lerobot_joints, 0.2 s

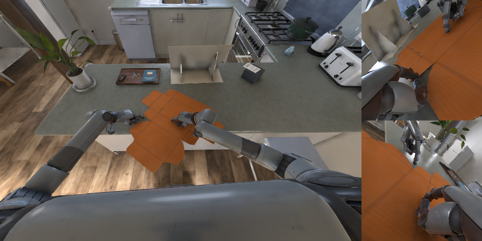R joints 17 39 -53 106 33 -37 5, 501 -35 0, 11 14 -98, 61 78 17, 0, tips 36 77 94, 30 111 120, 6 40 65, -13 37 59. L joints 5 46 -20 98 71 -48 -38, 536 264 0, 9 -10 -99, -65 74 -14, 0, tips 35 -77 94, 29 -110 121, 6 -40 64, -13 -38 60. Torso joints 809. Base. Head -4 57. Camera 118 -5 650, 54 -4 -84, -7 -100 0
{"right_j1.pos": 16.8, "right_j2.pos": 39.4, "right_j3.pos": -52.5, "right_j4.pos": 105.9, "right_j5.pos": 33.3, "right_j6.pos": -36.8, "right_j7.pos": 4.8, "right_grip.pos": 0, "right_thumb_x.pos": 35.6, "right_thumb_y.pos": 77.3, "right_thumb_z.pos": 94.3, "right_index_x.pos": 29.6, "right_index_y.pos": 110.6, "right_index_z.pos": 120.0, "right_middle_x.pos": 5.6, "right_middle_y.pos": 40.2, "right_middle_z.pos": 64.9, "right_ring_x.pos": -13.0, "right_ring_y.pos": 37.1, "right_ring_z.pos": 59.5, "left_j1.pos": 5.1, "left_j2.pos": 46.4, "left_j3.pos": -20.0, "left_j4.pos": 98.3, "left_j5.pos": 71.3, "left_j6.pos": -47.9, "left_j7.pos": -38.3, "left_grip.pos": 0, "left_thumb_x.pos": 35.4, "left_thumb_y.pos": -77.5, "left_thumb_z.pos": 94.2, "left_index_x.pos": 29.5, "left_index_y.pos": -109.7, "left_index_z.pos": 120.5, "left_middle_x.pos": 5.6, "left_middle_y.pos": -39.9, "left_middle_z.pos": 64.4, "left_ring_x.pos": -13.0, "left_ring_y.pos": -37.6, "left_ring_z.pos": 59.7, "t1.pos": 808.8, "forward.pos": 0.0, "left.pos": 0.0, "turn_left.pos": 0.0, "pan.pos": -3.8, "tilt.pos": 57.3}

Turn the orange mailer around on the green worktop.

{"right_j1.pos": 17.0, "right_j2.pos": 39.2, "right_j3.pos": -52.7, "right_j4.pos": 105.6, "right_j5.pos": 33.4, "right_j6.pos": -37.1, "right_j7.pos": 4.8, "right_grip.pos": 0, "right_thumb_x.pos": 35.7, "right_thumb_y.pos": 77.3, "right_thumb_z.pos": 94.3, "right_index_x.pos": 29.1, "right_index_y.pos": 110.0, "right_index_z.pos": 120.3, "right_middle_x.pos": 5.6, "right_middle_y.pos": 40.1, "right_middle_z.pos": 65.1, "right_ring_x.pos": -12.8, "right_ring_y.pos": 37.2, "right_ring_z.pos": 59.4, "left_j1.pos": 5.4, "left_j2.pos": 46.1, "left_j3.pos": -20.6, "left_j4.pos": 98.2, "left_j5.pos": 70.4, "left_j6.pos": -48.1, "left_j7.pos": -37.6, "left_grip.pos": 0, "left_thumb_x.pos": 35.6, "left_thumb_y.pos": -77.7, "left_thumb_z.pos": 94.8, "left_index_x.pos": 29.3, "left_index_y.pos": -110.4, "left_index_z.pos": 119.7, "left_middle_x.pos": 5.6, "left_middle_y.pos": -39.9, "left_middle_z.pos": 64.7, "left_ring_x.pos": -12.8, "left_ring_y.pos": -37.7, "left_ring_z.pos": 59.7, "t1.pos": 808.5, "forward.pos": 0.0, "left.pos": 0.0, "turn_left.pos": 0.0, "pan.pos": -3.7, "tilt.pos": 57.3}
